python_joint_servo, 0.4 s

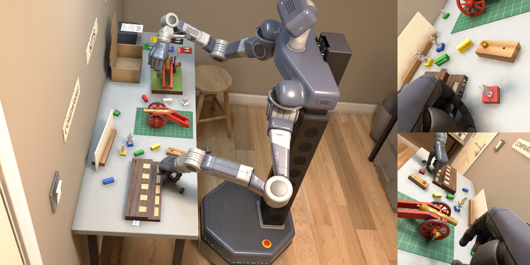R joints 46 59 -45 75 91 -94 -58, 532 -209 981, 6 23 -97, 24 94 24, 11, tips 15 28 124, 15 66 125, 6 43 74, -10 40 66, -21 39 59. L joints 79 65 -96 98 84 -56 -33, 455 269 837, 0 0 -100, -68 73 0, 11, tips 15 -28 124, 15 -64 125, 6 -43 69, -10 -40 61, -21 -40 55. Torso joints 549. Base. Camera 523 1370 2138, -10 -72 -69, -99 2 12
right.servo_j([0.801, 1.038, -0.781, 1.310, 1.580, -1.637, -1.008])
right.gripper.move(0.011)
right.move_thumb(0.015, 0.028, 0.124)
right.move_index(0.015, 0.066, 0.125)
right.move_middle(0.006, 0.043, 0.074)
right.move_ring(-0.010, 0.040, 0.066)
right.move_little(-0.021, 0.039, 0.059)
left.servo_j([1.387, 1.141, -1.669, 1.709, 1.468, -0.975, -0.580])
left.gripper.move(0.011)
left.move_thumb(0.015, -0.028, 0.124)
left.move_index(0.015, -0.064, 0.125)
left.move_middle(0.006, -0.043, 0.069)
left.move_ring(-0.010, -0.040, 0.061)
left.move_little(-0.021, -0.040, 0.055)
torso.move(0.549)
base.move(0.000, 0.000, 0.000)

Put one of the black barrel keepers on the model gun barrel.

right.servo_j([0.802, 1.036, -0.781, 1.309, 1.580, -1.637, -1.010])
right.move_thumb(0.015, 0.029, 0.124)
right.move_little(-0.021, 0.039, 0.060)
left.servo_j([1.344, 1.212, -1.619, 1.794, 1.436, -0.993, -0.380])
left.gripper.move(0.000)
left.move_thumb(0.016, -0.039, 0.121)
left.move_index(0.016, -0.055, 0.122)
left.move_middle(0.006, -0.044, 0.065)
left.move_ring(-0.010, -0.041, 0.058)
left.move_little(-0.021, -0.041, 0.052)
